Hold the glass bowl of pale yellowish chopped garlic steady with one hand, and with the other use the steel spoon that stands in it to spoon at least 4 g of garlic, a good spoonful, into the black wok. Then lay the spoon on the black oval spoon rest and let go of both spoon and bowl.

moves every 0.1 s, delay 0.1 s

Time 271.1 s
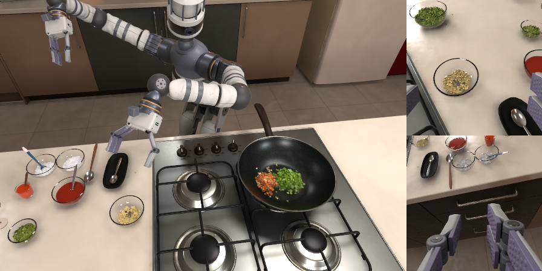C543 R366625494513568428402518499030e373624589 L446647387464560428411500545114e528635445

hold
hold
hold
hold
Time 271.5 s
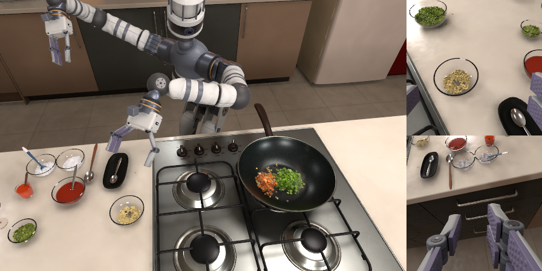C543 R366625494513568428402518499030e373624589 L446647387464560429411500545114e528635445

L499500501
hold
hold
hold
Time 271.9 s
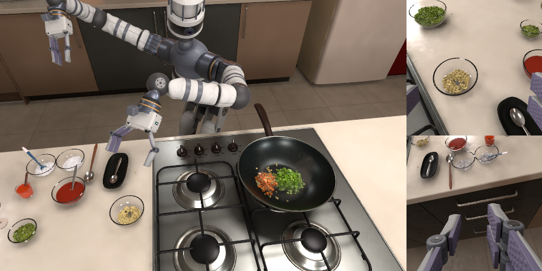C543 R366625494513568428402518499030e373624589 L445647387464560429411500545114e528634445

hold
hold
hold
hold
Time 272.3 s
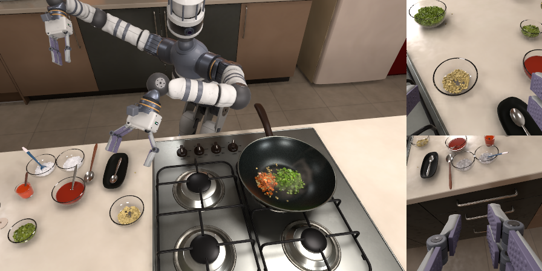C543 R366625494513568428402518499030e373624589 L445647387464560429411500545114e528634445

hold
hold
hold
hold
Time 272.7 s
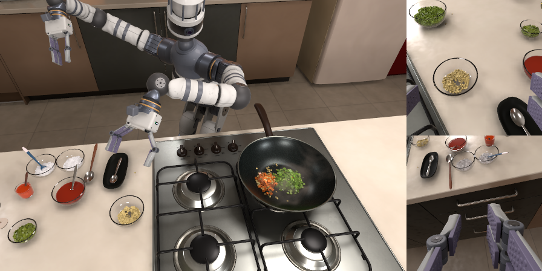C543 R366625494513568428402518499030e373624589 L445647387464560429411500545114e528634445

hold
hold
hold
hold
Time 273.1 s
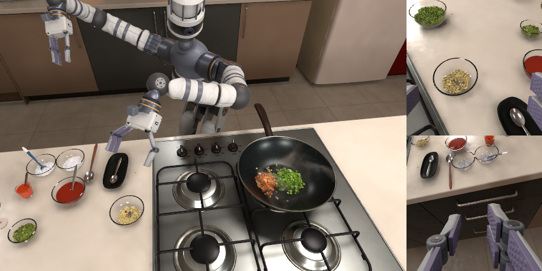C543 R366625494513568428402518499030e373624589 L445647387464560429411500545114e528634445

hold
hold
hold
hold
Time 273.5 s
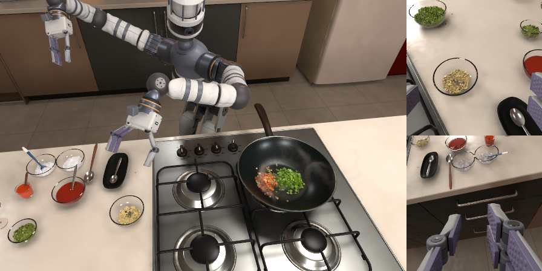C543 R366625494513568428402518499030e373624589 L445647387464560429411500545114e528634445

hold
hold
hold
hold
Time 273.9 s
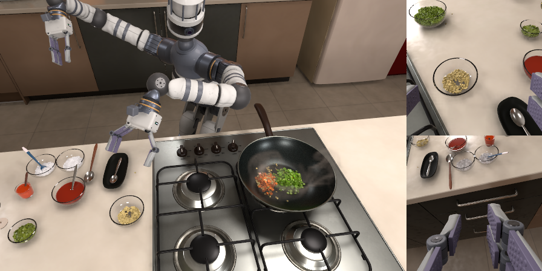C543 R366625494513568428402518499030e373624589 L445647387464560429411500545114e528634445

hold
hold
hold
hold
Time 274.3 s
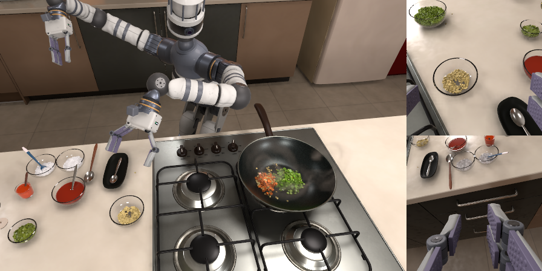C543 R366625494513568428402518499030e373624589 L445647387464560429411500545114e528634445

done
